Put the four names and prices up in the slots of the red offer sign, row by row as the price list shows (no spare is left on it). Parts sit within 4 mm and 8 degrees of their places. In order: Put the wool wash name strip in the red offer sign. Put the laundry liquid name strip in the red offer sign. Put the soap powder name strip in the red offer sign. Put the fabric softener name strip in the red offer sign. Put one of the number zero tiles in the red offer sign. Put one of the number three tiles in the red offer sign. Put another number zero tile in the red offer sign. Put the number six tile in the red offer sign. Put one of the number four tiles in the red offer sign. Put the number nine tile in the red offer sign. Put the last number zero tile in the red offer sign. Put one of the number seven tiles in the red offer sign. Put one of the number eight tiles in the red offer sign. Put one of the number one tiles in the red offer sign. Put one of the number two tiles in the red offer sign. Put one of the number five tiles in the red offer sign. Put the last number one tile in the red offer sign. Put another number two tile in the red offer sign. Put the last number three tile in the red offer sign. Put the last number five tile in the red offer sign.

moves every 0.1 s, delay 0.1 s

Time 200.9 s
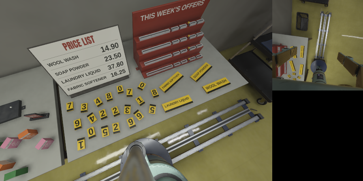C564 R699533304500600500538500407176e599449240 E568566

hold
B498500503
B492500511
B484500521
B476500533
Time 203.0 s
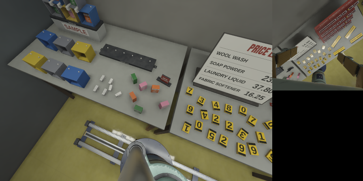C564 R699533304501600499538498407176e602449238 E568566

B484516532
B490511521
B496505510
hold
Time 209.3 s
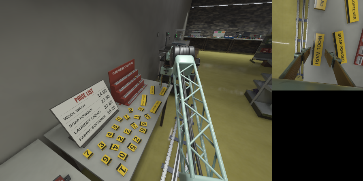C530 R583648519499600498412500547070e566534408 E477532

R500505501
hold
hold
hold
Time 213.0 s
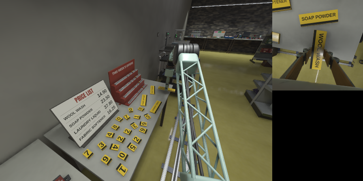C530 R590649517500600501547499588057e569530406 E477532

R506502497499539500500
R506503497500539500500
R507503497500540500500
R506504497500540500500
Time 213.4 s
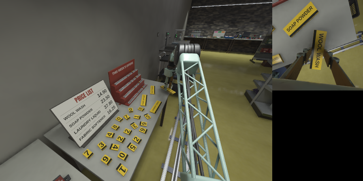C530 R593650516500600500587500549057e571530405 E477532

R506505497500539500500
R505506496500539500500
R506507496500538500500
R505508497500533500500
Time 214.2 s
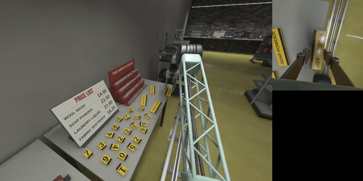C530 R597656513500600500590500457057e574531405 E477532

R501507499
R501505500
R500504500
hold
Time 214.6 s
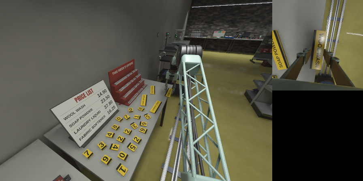C530 R597659513500600500588500453057e574532405 E477532

hold
hold
R500500500500500500508
hold
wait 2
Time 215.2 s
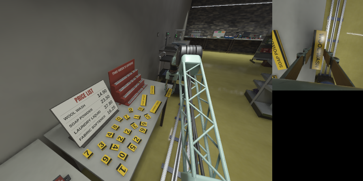C530 R597659513500600500589500454061e574532405 E477532

hold
hold
R500499500
R500496500
R501492500
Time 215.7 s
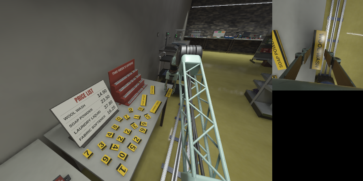C530 R597659513500600500589500454066e574532405 E477532

R503488499501500501500
R506486497502500505500
R510484495504500508500
R514486493506500513460
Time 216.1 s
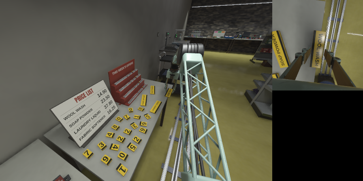C530 R598655513498600501589503454066e576529404 E477532

R516490491508500517500
R520494489510500521500
R520498489512500523500
R521500490512500524500
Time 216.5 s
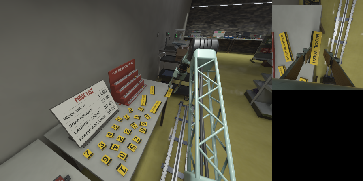C530 R604650509477597512586526455053e589522397 E477532

R519501491512500525500
R516504492512500525500
R514506492513500526500
R512508494513500526500
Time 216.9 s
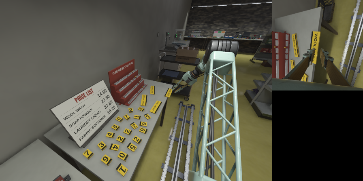C530 R612651505449581527572558462026e608526390 E477532

R511511495514500527500
R507512497514500527500
R505514497514500527500
R503515499513500526500
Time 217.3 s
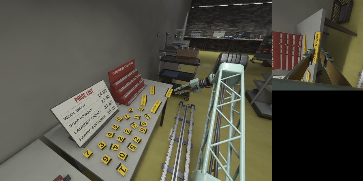C530 R616654503425554539548584475026e626543389 E477532

R500517500513500526500
R497517501513500524500
R494516503511500521500
R493512503508500516500
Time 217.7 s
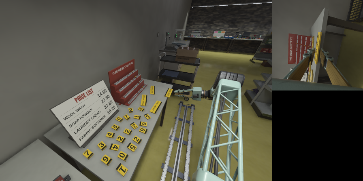C530 R616660503413520545518598491026e636570391 E477532

R492509503506501511500
R493505502504501507500
R495503502
hold
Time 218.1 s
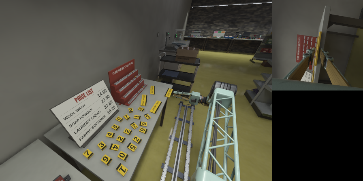C530 R613664505411502546502600499026e636585393 E477532

hold
hold
R499500500
hold
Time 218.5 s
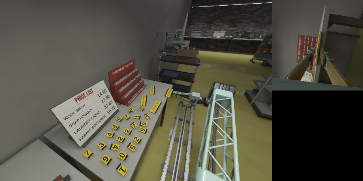C530 R613664505411501546501600500026e636586393 E477532

R498500501
R497500502500500501500
R493501505
R488501507
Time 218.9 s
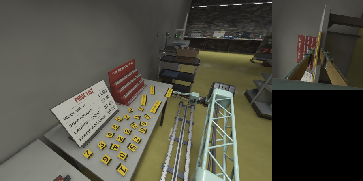C530 R612664505411501546500600500026e636586394 E477532

R485501508
R486500507
R490500505
R493500504
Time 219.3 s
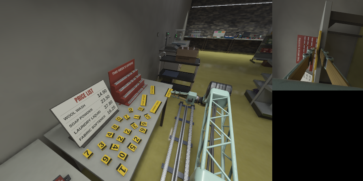C530 R606664509411500546500600500026e632587396 E477532

R496501502
hold
R500500500500500500483
hold
hold
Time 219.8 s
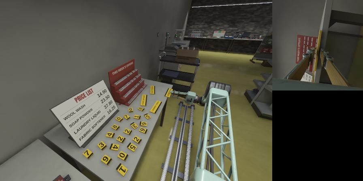C530 R605665509411500546500600500026e631586396 E477532

hold
hold
hold
hold
hold
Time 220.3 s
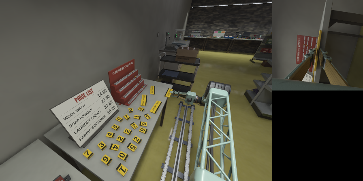C530 R605665509411500546500600500009e631586396 E477532

hold
R500500500500500500497
hold
hold
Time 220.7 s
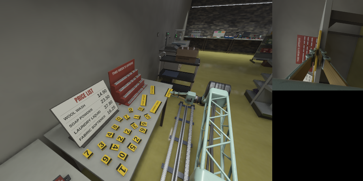C530 R605665509411500546500600500009e631586396 E477532

R501497499
R501494499
R498488498501499499500
R493483497502498498500
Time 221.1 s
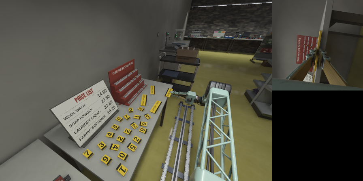C530 R605663509411500546500600500008e631585396 E477532

R483477495503495495500
R472474494504492491500
R458471492507489488500
R448471490509486485500
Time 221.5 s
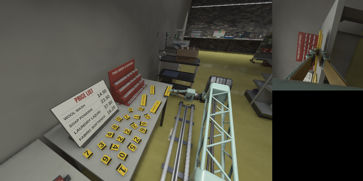C530 R598655507409504541506600504008e628574397 E477532

R441473487511483484500
R439473485512481483500
R439475483513480483500
R439475481514479483500
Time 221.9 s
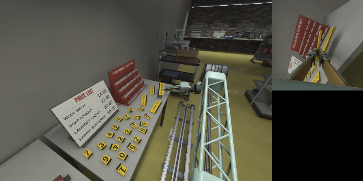C530 R576644502405519524524594522008e614554400 E477532

R441477479515478483500
R443477479515476484500
R445477479516475485500
R447479480516475485500
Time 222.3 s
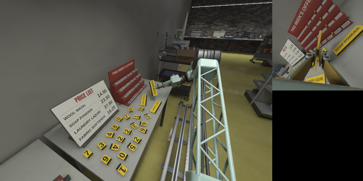C530 R551634494408538503534579550008e595535401 E477532

R450480480517475486500
R453481482517474486500
R456482484517473487500
R457481487518473488500
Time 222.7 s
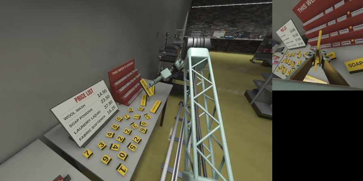C530 R530626486420558484526557578008e575520399 E477532

R459482490518473488500
R460482492517473489500
R460482496517473489500
R461482499517472490500
